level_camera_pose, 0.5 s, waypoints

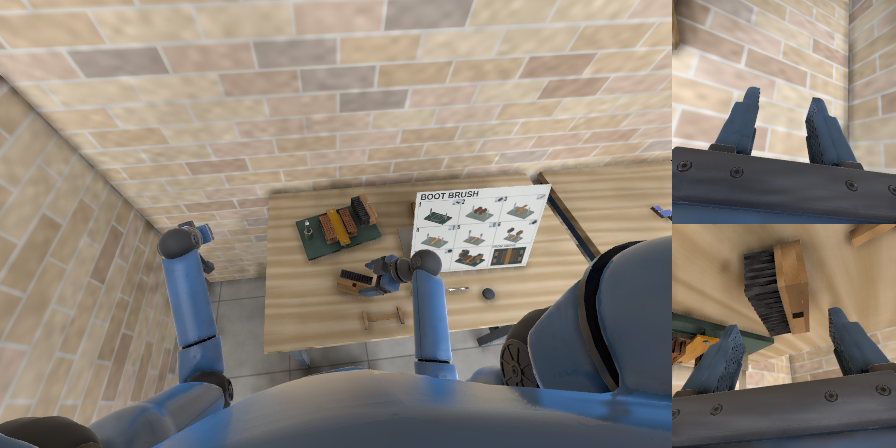R 98 791 327, -56 81 16, -28 0 -96, 80. L -414 697 431, -27 76 59, -91 1 -42, 46. Base. Head -11 56. Camera 879, 0 83 56, 100 0 0
R524698332444581516472500404080 L396674358473576559409501458046 B500500500 E500500

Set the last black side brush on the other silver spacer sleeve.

R516710334444581516473500404080 L396674358473577559409501458046
